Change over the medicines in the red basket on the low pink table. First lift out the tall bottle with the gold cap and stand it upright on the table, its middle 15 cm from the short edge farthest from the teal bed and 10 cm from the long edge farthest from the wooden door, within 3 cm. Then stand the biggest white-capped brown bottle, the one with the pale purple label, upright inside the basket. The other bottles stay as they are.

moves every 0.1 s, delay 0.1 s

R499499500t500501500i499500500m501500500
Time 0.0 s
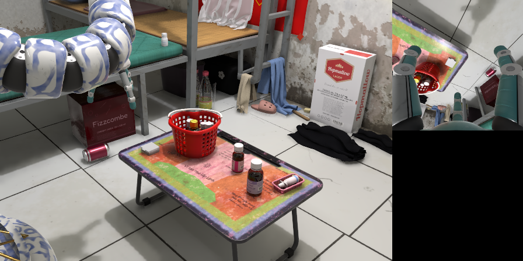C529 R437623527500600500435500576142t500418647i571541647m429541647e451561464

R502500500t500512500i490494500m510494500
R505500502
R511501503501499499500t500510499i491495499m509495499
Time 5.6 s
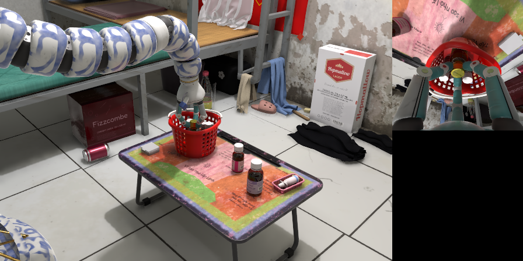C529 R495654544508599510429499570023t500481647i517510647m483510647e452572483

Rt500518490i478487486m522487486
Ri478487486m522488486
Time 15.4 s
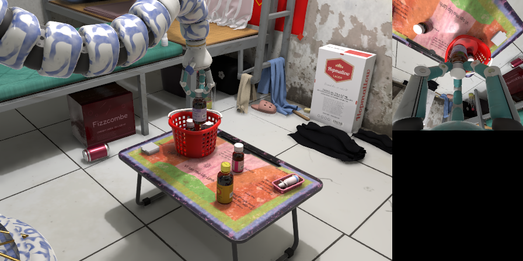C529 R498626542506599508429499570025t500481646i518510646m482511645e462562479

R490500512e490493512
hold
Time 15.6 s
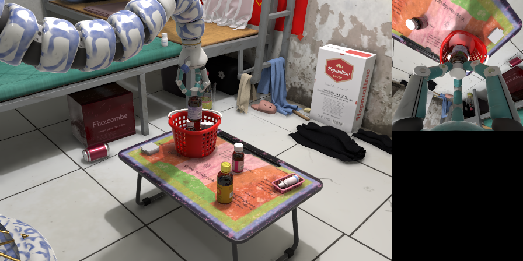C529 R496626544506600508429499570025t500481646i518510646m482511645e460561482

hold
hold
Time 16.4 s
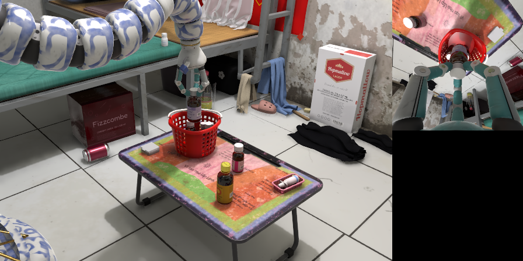C529 R496629545507599508428499570025t500481646i518510646m482510645e459562482

R499544500500500499500
R499549500
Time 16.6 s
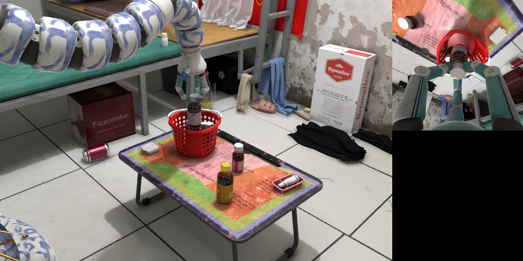C529 R496636545506600508428499570025t500481646i518510646m482510645e457565483

R499550500
R500547499
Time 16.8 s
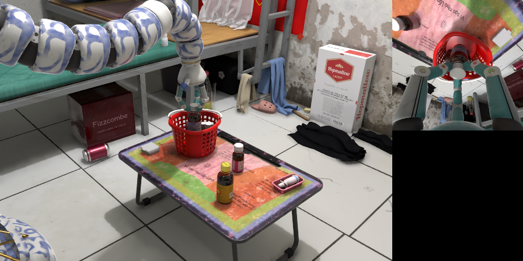C529 R496644545507600508428499570025t500481646i518510646m482510645e455569484

R499542499
R500531500
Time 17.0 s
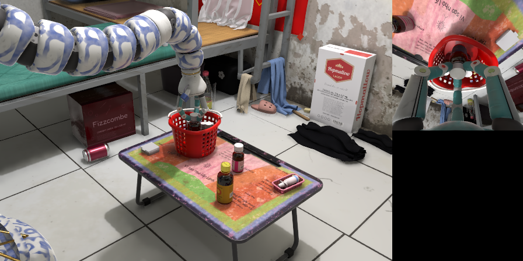C529 R496653545506600507428499570024t500481646i518510646m482510645e454573486

R500522500e493505508
R499512500e495502505
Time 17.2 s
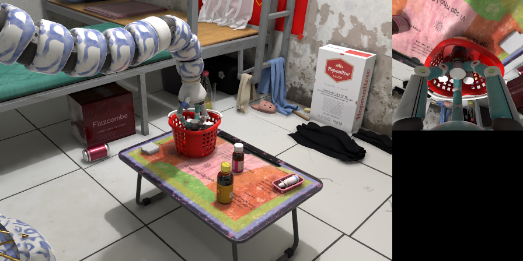C529 R496657545507600507428500570025t500481646i518510646m482510645e453574487

Re497500503
hold
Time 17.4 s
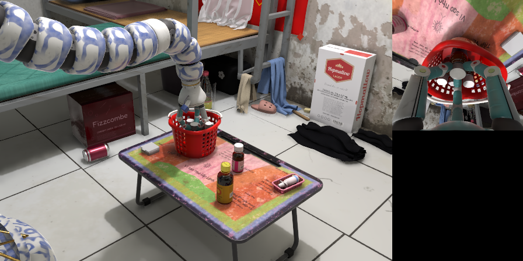C529 R496658545507599508428500570024t500481646i518510646m482510645e452574487

hold
Rt500515493i481490490m518489490
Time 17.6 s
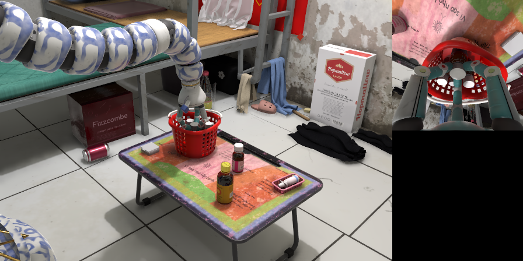C529 R496658545507599508428500570025t500481646i518510646m482510645e452574487

Rt500505498i493496497m506496497
R500499500t500499500i501500500m499500500
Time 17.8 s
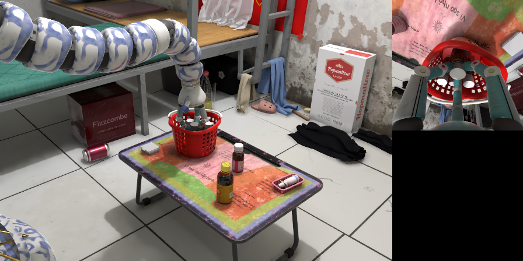C529 R496658545507599508428500570025t500480646i518510646m482511645e452574487

Rt500497500i503501500m498501500
R500499500t500495500i504502500m496502500
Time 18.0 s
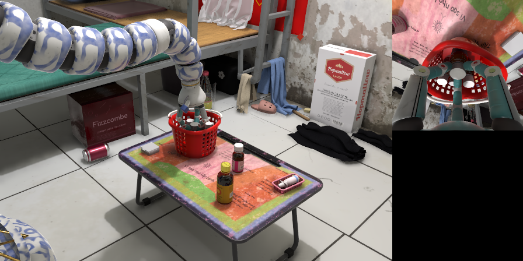C529 R496658545507599508428500570029t500478646i520511646m480511646e452574487

R500497500
R499489500t500498500m499501500
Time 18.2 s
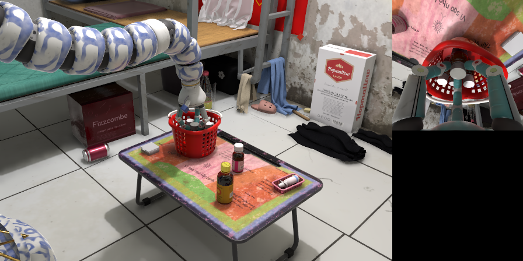C529 R496658545507599508428500570034t500475646i522512646m478512645e452574487

R499478499t500498500i501501500m499501500
R499462499i501501500
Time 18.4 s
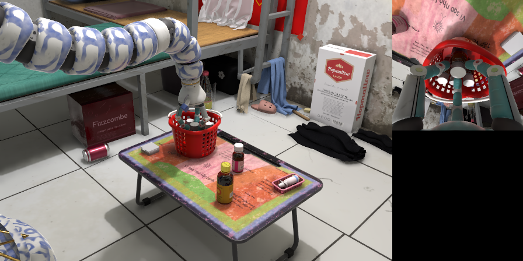C529 R496654545508599508428500570036t500474646i523513646m478513646e453574486

R499448498t500498500m498501501
R497445495i501501500
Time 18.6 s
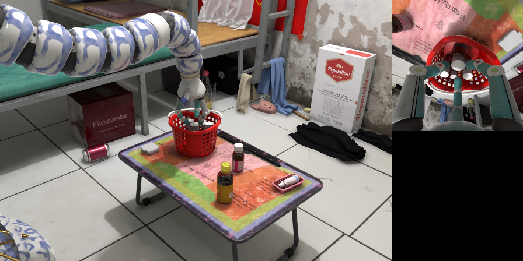C529 R496647545508599508429500570037t500473646i523513646m477513646e454571484

R495448494
R494459492499500501500
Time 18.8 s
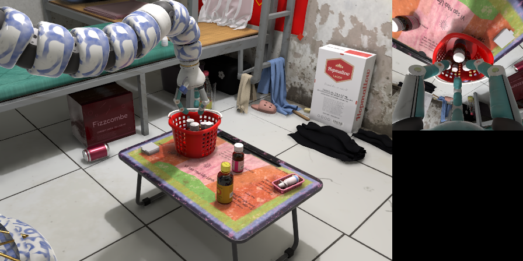C529 R495636544508599509428500570039t500473646i524514646m476514646e457568481

R495469491
R496480494
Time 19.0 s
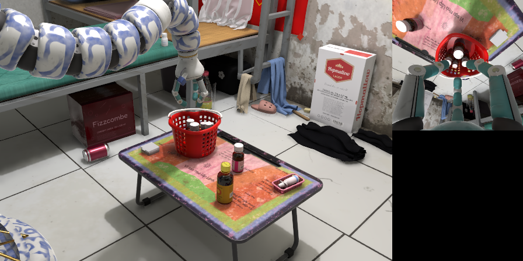C529 R494632543508599508428500570039t500473646i524514646m476514646e458566479

R498490497
hold
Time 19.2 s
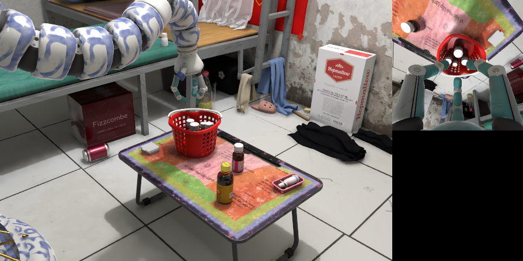C529 R494630542508599508428500570039t500473646i524514646m476514646e459565478

hold
hold
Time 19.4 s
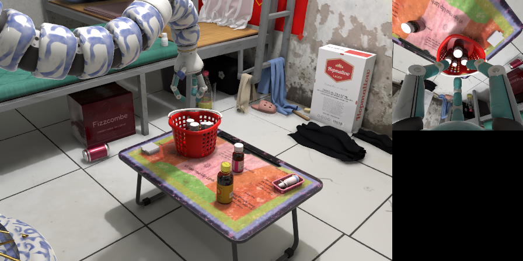C529 R494630542507599508428500570039t500473646i524514646m476514646e459565478

hold
hold
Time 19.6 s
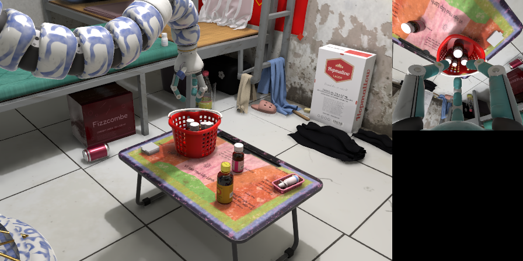C529 R494630542507599508429500570039t500473646i524514646m476514646e459564478

hold
hold
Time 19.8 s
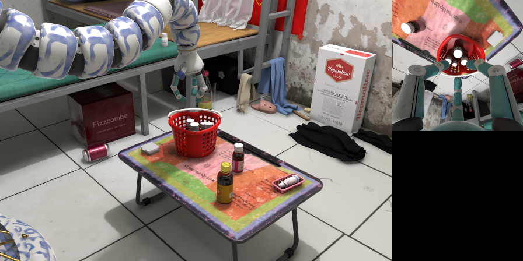C529 R494630542507599508429500570039t500473646i524514646m476514646e459564478

hold
hold
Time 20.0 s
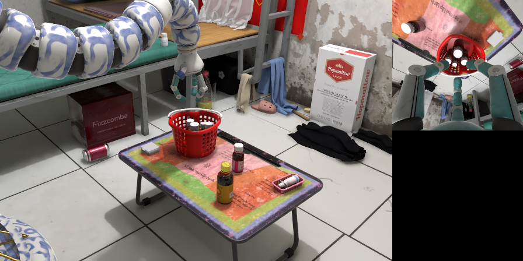C529 R494630542507599508429500570039t500473646i524514646m476514646e459564478

hold
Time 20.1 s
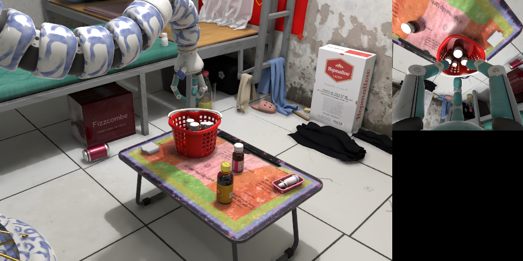C529 R494630542507599508429500570039t500473646i524514646m476514646e459564478

hold
hold
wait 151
done
